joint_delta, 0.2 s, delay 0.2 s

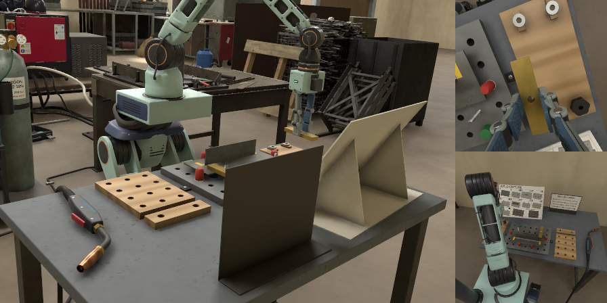R joints -26 29 0 101 0 49 31, 473 221 122, 0 0 -100, 9 100 1, 27. Torso joints 312. Base. Camera 1360 -931 488, -69 65 -31, 67 74 7

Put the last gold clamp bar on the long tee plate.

R603476494540500484359473 B500500500
